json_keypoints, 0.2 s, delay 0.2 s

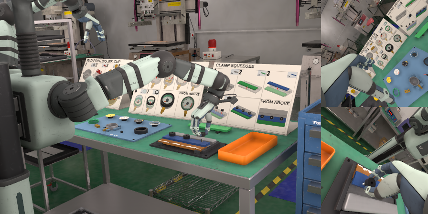R 488 -383 867, 0 0 -100, -92 39 0, 19, tips 13 24 104, 20 54 105, 5 55 105, -8 36 47. L 442 122 1218, 0 0 -100, -100 0 0, 81, tips 13 10 103, 18 -89 104, 3 -89 105, -11 -90 102. Base. Camera -610 -1126 1298, 74 63 -24, 64 -77 -6
{"right": {"points": [488.3, -383.2, 986.7, 505.8, -391.0, 866.7, 470.4, -375.8, 866.7], "thumb": [12.8, 23.7, 104.1], "index": [19.6, 54.4, 104.6], "middle": [4.8, 55.2, 105.3], "ring": [-8.3, 35.8, 47.0]}, "left": {"points": [442.1, 122.0, 1338.4, 391.6, 122.2, 1218.5, 492.2, 122.2, 1218.4], "thumb": [12.6, 10.3, 103.3], "index": [17.7, -89.0, 104.3], "middle": [3.4, -89.5, 105.3], "ring": [-10.6, -90.1, 102.1]}, "base": [0.0, 0.0, 0.000]}

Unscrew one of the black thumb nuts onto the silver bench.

{"right": {"points": [526.6, -382.7, 989.5, 529.4, -394.3, 869.5, 524.0, -371.5, 869.5], "thumb": [13.8, 39.4, 99.2], "index": [18.7, 48.5, 102.5], "middle": [4.8, 46.3, 101.4]}, "left": {"points": [442.2, 122.4, 1338.3, 391.8, 122.5, 1218.3, 492.4, 122.5, 1218.3]}}
